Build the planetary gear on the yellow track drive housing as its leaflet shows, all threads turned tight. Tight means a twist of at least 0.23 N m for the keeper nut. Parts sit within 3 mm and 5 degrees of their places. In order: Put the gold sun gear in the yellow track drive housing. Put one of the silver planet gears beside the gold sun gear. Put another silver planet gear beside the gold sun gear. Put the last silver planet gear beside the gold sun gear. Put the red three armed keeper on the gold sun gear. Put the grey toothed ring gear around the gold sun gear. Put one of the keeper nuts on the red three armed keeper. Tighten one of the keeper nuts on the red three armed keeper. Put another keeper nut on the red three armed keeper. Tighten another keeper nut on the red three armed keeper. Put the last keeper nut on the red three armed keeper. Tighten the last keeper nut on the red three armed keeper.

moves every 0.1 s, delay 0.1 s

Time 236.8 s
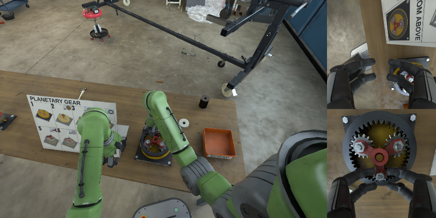C552 R492671343500600500402500518021t518481631i518519630m482518630r482482630e529634281 L449654307500600500529500596025t518520631i518480631m482481631r482519630e449618235 E487553

R506500513t500499500
R506500520t500499500
R508501520i500495499
R495501515
R480500507i500494498
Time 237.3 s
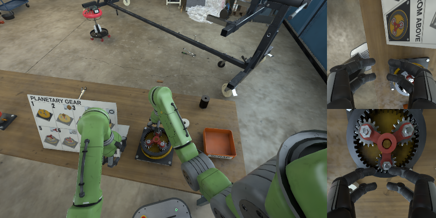C552 R495671350500600500402500518023t518481630i518520631m482518630r482482630e529633285 L449654307500600500529500596025t518520631i518480631m482481631r482519630e449618234 E487553

R483498494i500498499
R495498484
R497499481i500501500
R494500480
R507500485t500504499
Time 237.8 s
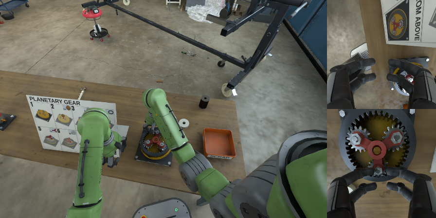C552 R490671344500600500402500518023t518479631i518518630m482518630r482482630e528634282 L449654307500600500529500596025t518520631i518480631m482481631r482519630e449618235 E487553

R521500493
R517500504t500501500i500500501
R504500512
R497500512
R494500506i500495498
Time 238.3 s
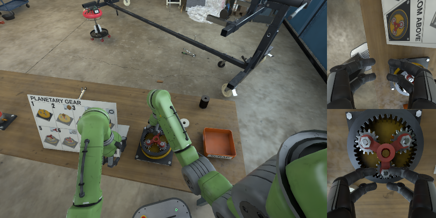C552 R494671346500600500402500518024t518482630i518521632m482518630r482482630e530634283 L449654307500600500529500596025t518520631i518480631m482481631r482519630e449618235 E487553

R496500501
hold
Ri500499500
Ri500501500
R500499499i500501500
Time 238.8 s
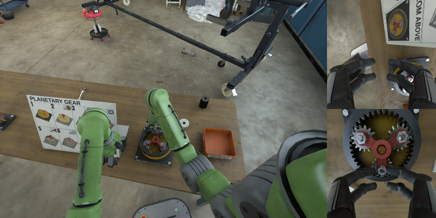C552 R493671346500600500402500518021t518482631i518518631m482518630r482482630e529634283 L449654307500600500529500596025t518520631i518480631m482481631r482519630e449618235 E487553

Ri500501500
Ri500499500
R504500499i500499500
R508499499
R512499505
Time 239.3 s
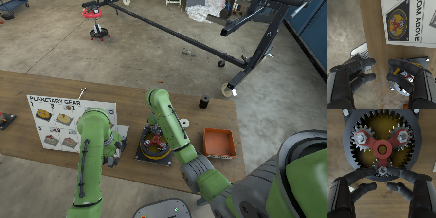C552 R494671346500600500402500518022t518482631i518520631m482518630r482482630e529634283 L449654307500600500529500596025t518520631i518480631m482481631r482519630e449618235 E487553

R511500511e502496507
R495500512e494494512
R479500507i500494498e488494511
R482499496i500498499
R495499485
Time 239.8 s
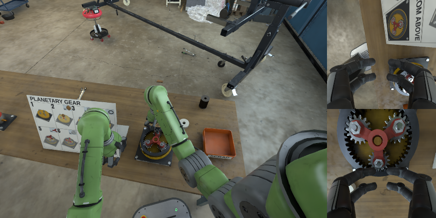C552 R491672350501600500402501518021t518482631i518518631m482518630r482482630e527632286 L449654307500600500529500596025t518520631i518480631m482481631r482519630e449618234 E487553

R498499480i500501500
R495500479
R506499485
R520499492t500503498
R517500503t500501499
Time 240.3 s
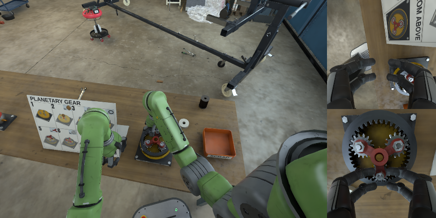C552 R494671343500600500402500518021t518481631i518518630m482518630r482482630e531634280 L449654307500600500529500596025t518520631i518480631m482481631r482519630e449618235 E487553

R506500513
R506500520
R509500521i500496499
R495501515i500494498
R479500507i500494498
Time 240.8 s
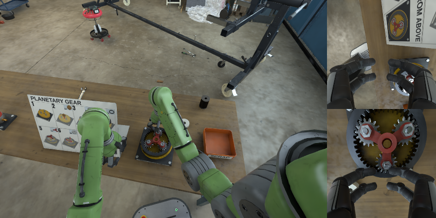C552 R495672350500600500402500518022t518482630i518520631m482518630r482482630e529632285 L449654307500600500529500596025t518520631i518480631m482481631r482519630e449618234 E487553

R483498494t500500501i500498500
R495498484
R498499480
R494501479i500501500
R506500485
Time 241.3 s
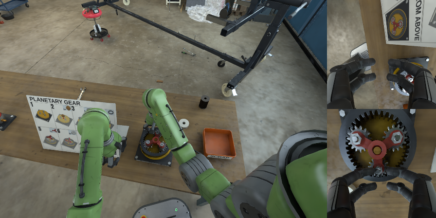C552 R490671344500600500402500518023t518479632i518518631m482518630r482482630e528633282 L449654307500600500529500596025t518520631i518480631m482481631r482519630e449618234 E487553

R520500493t500503498
R517500504t500501499
R504500512
R497499513t500499500
R495499511
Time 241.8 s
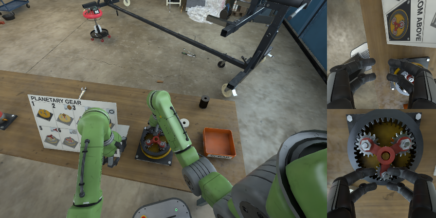C552 R494671346500600500402500518023t518482630i518521631m482518630r482482630e530633284 L449654308500600500529500596025t518520631i518480631m482481631r482519630e449618236 E487553

Ri500498500
R499500501
hold
hold
hold
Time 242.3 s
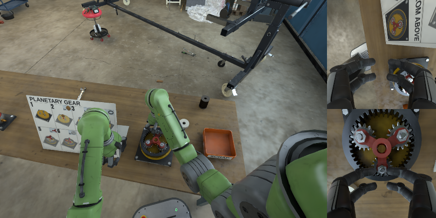C552 R493671346500600500402500518022t518481630i518519631m482518630r482482630e529633283 L449654307500600500529500596025t518520631i518480631m482481631r482519630e449618234 E487553

hold
hold
hold
hold
hold
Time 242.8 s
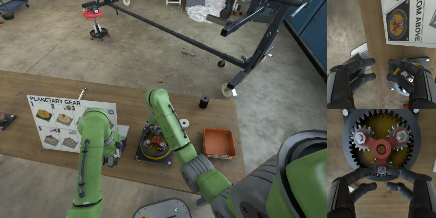C552 R493672346500600500402500518022t518481630i518519631m482518630r482482630e529633283 L449654307500600500529500596025t518520631i518480631m482481631r482519630e449618234 E487553

R500499499
hold
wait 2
R500500499500499500500i500501500m500501500r500499500
R499500499t500503500i500497500m500498500r500502500
Rt500505500i500495500m500495500r500504500
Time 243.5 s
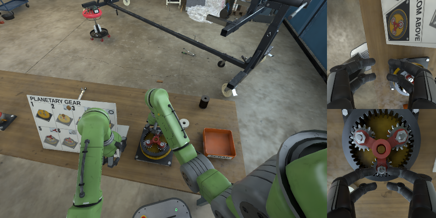C552 R493672346500600500401500517022t518481630i518519631m482519630r482482630e529633283 L449654307500600500529500596025t518520631i518480631m482481631r482519630e449618235 E487553

hold
Rt500504500i500495500m500495500r500504500
Rt500498500i500500499m500495500r500504500
R500500499i500500499m500495500r500504500
Rm500495500r500504500
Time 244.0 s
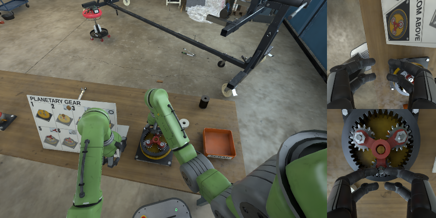C552 R492672347500600500401500517014t518485631i518515631m482513630r482487630e529633283 L449654307500600500529500596025t518520631i518480631m482481631r482519630e449618235 E487553

Rm500495500r500505500
Rm500495500
Rm500496500r500505500
Rt500502500m500499500r500502500
Rt500508497i500491496m500492495r500508495
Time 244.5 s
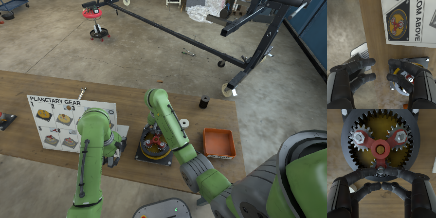C552 R492672346500600500401500517017t518483630i518515630m482506631r482493631e529633283 L449654307500600500529500596025t518520631i518480631m482481631r482519630e449618235 E487553

Rt500514493i500482490m500483488r500516488
Rt500517490i500476485m500477482r500522483
R500499499500501500500m500479483
R501499499500508500500t500516490m500478483
R503500498500516500500i500476484m500478484e502500499
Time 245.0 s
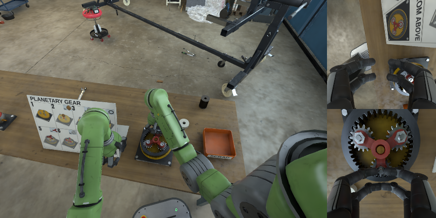C552 R492672346500600500402500521011t518486630i518513630m482504629r482494629e529633283 L449654307500600500529500596025t518520631i518480631m482481631r482519630e449618235 E487553

R504500498500521500500
R503500498500522500500r500522485
R503500498500522500500
R503500498501520500500
R502500498500518500500
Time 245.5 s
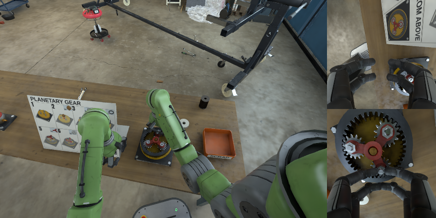C552 R494672346500600500417500555012t518486631i518514631m482504630r482494630e530635283 L449655307500600500529500596025t518520631i518480631m482481631r482519630e449619235 E487553

R502500498500515500500
R501500497500512500500
R500501497500509500500
hold
R499501498
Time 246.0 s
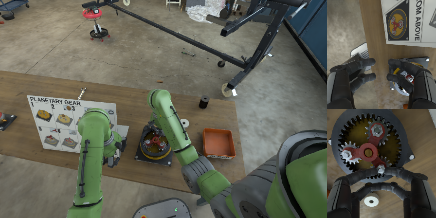C552 R495672345500600500428500569013t518486631i518514631m482504630r482494630e530635282 L449655307500600500529500596025t518520631i518480631m482481631r482519630e449619235 E487553

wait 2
Rt501509495i500486493m500488493r500512493
Rt500501500i500499500m500499500r500501500
Rt500499500i500501500m500501500r500499500
Rt500498500i500502500r500499500
Rt500498499i500503500m500501499r500499499
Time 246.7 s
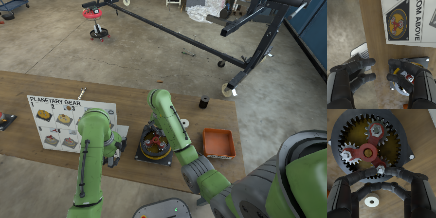C552 R495672345500600500428500570014t518484632i518514631m482506631r482493631e530635282 L449655307500600500529500596025t518520631i518480631m482481631r482519630e449619235 E487553

Rt500497499i500503500m500502499r500498499
Rt500493501i500508500m500511500r500489500
Rt500493500i500505500m500512500
Rt501498500i500502500
Rt501503499i500498500
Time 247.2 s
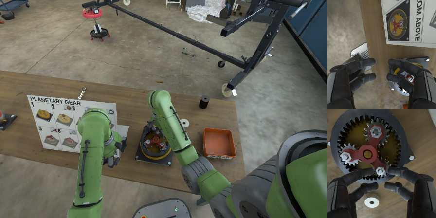C552 R495672345500600500428500570029t518477632i518521631m482515631r482483630e530635282 L449655307500600500529500596025t518520631i518480631m482481631r482519630e449618235 E487553

hold
Rm500501500
R500499499500496500500
R499499500500488500500
R498499501500481500500
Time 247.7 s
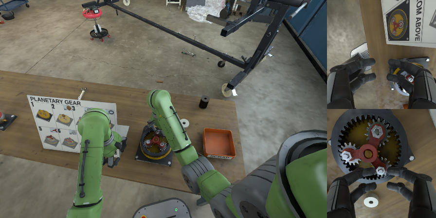C552 R495672345500600500425500567023t519480631i518519631m482519631r482481631e530635282 L449655307500600500529500596025t518520631i518480631m482481631r482519630e449619235 E487553

R498500501501479500500
R498500500501484500500t500505500i500495500m500495500r500505500
R499499500500492500500
R500499499t500505500i500494500m500495500r500505500
Rt500499500i500494500m500495500r500505500
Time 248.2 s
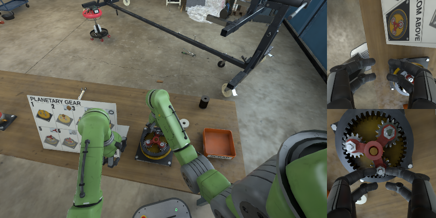C552 R494672346500600500411500545015t519484631i518515631m482515631r482485631e530634283 L449655307500600500529500596025t518520631i518480631m482481631r482519630e449619235 E487553

Ri500499499m500495500r500505500
Rm500495500r500505500
Rt500499499i500500499m500495500r500505500
Rm500495500r500505500
Rm500495500r500505500
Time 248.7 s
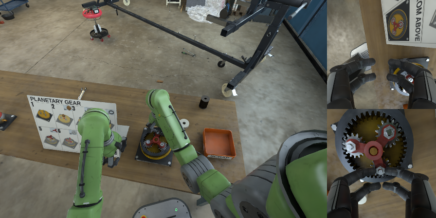C552 R494672346500600500411500545016t519482631i518514631m482508631r482492631e530634283 L449655307500600500529500596025t518520631i518480631m482481631r482519630e449619235 E487553

Rt500508497i500491495m500493495r500507495
Rt500514493i500483489m500485488r500515488
Rt500517490i500477483m500479482r500521482
Rt500515491i500478485m500480485r500520485
Rt500516491i500476484m500479484r500521484
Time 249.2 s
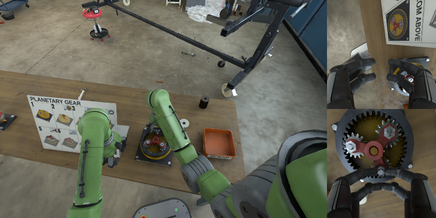C552 R494672346500600500411500545012t519486630i518513630m482506629r482494629e530634283 L449655307500600500529500596025t518520631i518480631m482481631r482519630e449619235 E487553

R501499499500504500500
R502499498500511500500
R502500498500515500500t499516490
R502500498501514500500
R502500498500512500500
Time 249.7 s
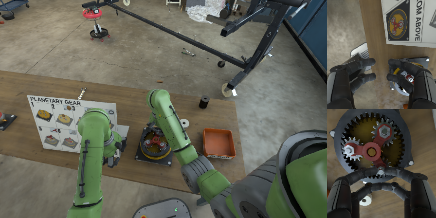C552 R494672346500600500419500559012t518486631i518514631m482506629r482494629e530635282 L449655307500600500529500596025t518520631i518480631m482481631r482519630e449619235 E487553

R502500499500509500500
R501500500500506500500
hold
hold
hold
R501501499501503499500
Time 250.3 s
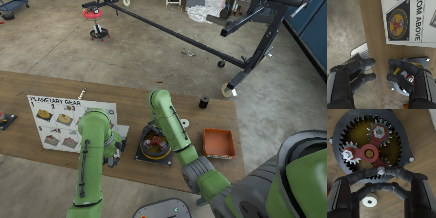C552 R494672346500600500424500565013t518485631i518514631m482506629r482494629e530635283 L449655307500600500529500596025t518520631i518480631m482481631r482519630e449619235 E487553

R501501499501506499500
R501501499500505500500
hold
hold
Rt501509495i500486492m500488493r500512493
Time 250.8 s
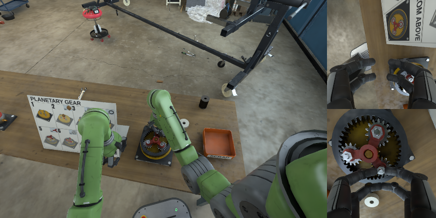C552 R495672345500600500428500569013t518485631i518514631m482506629r482494629e530635282 L449655307500600500529500596025t518520631i518480631m482481631r482519630e449619235 E487553

Rt500501500i500499500m500499500r500501500
Rt500499500i500501500m500501500r500499500
Rt500498500i500502500m500502500r500498500
Rt500497500i500502500m500502500r500498500
R500500499t500497500i500503500m500503500r500497500
Rt500493500i500508500m500511500r500489500
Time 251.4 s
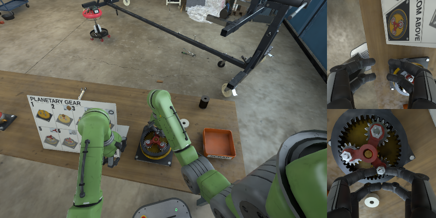C552 R495672345500600500428500569017t518483631i518516631m482508630r482492630e530635282 L449655307500600500529500596025t518520631i518480631m482481631r482519630e449619235 E487553

Rt500495499i500506499m500511500r500489500
Rt500499499i500503499
Rt500502500i500499500m500505501r500495501
Ri500498500
hold
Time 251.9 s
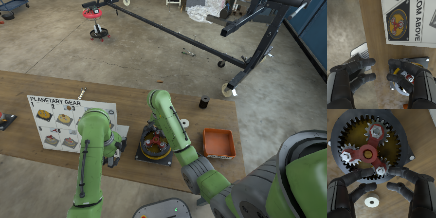C552 R495672345500600500428500569026t518479630i518521631m482519630r482481630e530635282 L449655307500600500529500596025t518520631i518480631m482481631r482519630e449619235 E487553

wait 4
R501499498
hold
hold
R500499499
hold
R500497499
R500488499
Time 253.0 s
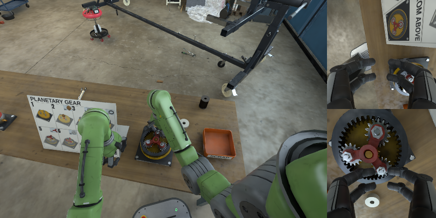C552 R495672345500600500428500569025t518480631i518520631m482520631r482480631e530635282 L449655307500600500529500596025t518520631i518480631m482481631r482519630e449619235 E487553

R502477500
R510469504
R521467508
R532472513
R537479516
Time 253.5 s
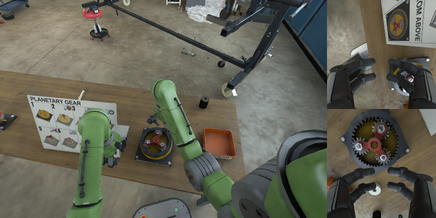C552 R502658349500600500428500569025t518480631i518520631m482520631r482480631e533623283 L449655307500600500529500596025t518520631i518480631m482481631r482519630e449619235 E487553

R533485514
R525488511
R516492507
R510495503
R505497501
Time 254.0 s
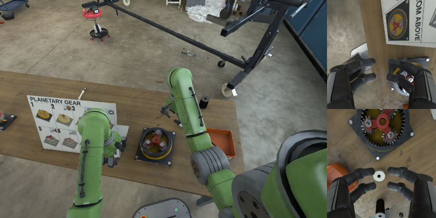C552 R514652354500600500428500569025t518480631i518520631m482520631r482480631e536618285 L449655307500600500529500596025t518520631i518480631m482481631r482519630e449618234 E487553

R503499500
hold
hold
R500499499
hold
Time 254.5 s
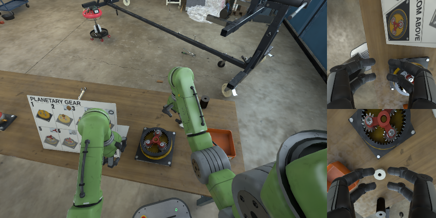C552 R515652354500600500428500569025t518480631i518520631m482520631r482480631e536617286 L449655307500600500529500596025t518520631i518480631m482481631r482519630e449619235 E487553

hold
hold
hold
hold
hold
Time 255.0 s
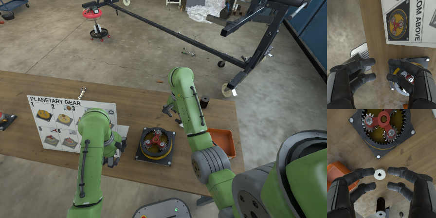C552 R515652354500600500428500569025t518480631i518520631m482520631r482480631e536617286 L449655307500600500529500596025t518520631i518480631m482481631r482519630e449619235 E487553

done
